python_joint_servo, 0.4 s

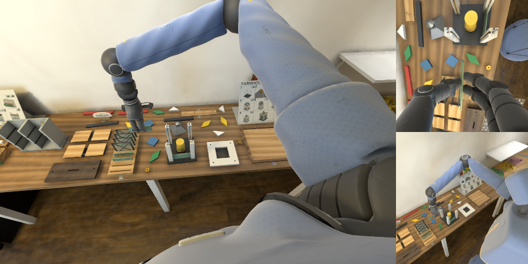R joints 98 19 -110 101 -70 -2 8, 763 4 258, 11 1 -99, -95 30 -10, 0, tips 0 -11 176, 15 10 178, -15 11 178. Torso joints 883. Base. Camera 129 -35 894, 58 -26 -77, -40 -91 0
arm.servo_j([1.711, 0.337, -1.926, 1.758, -1.220, -0.040, 0.141])
arm.gripper.move(0.000)
arm.move_thumb(0.000, -0.011, 0.176)
arm.move_index(0.015, 0.010, 0.178)
arm.move_middle(-0.015, 0.011, 0.178)
torso.move(0.883)
base.move(0.000, 0.000, 0.000)

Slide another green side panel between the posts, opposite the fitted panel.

arm.servo_j([1.738, 0.502, -1.953, 1.732, -1.203, 0.074, -0.064])
arm.move_thumb(0.000, 0.006, 0.167)
arm.move_index(0.015, -0.004, 0.172)
arm.move_middle(-0.015, -0.003, 0.172)
base.move(0.000, 0.000, -0.001)
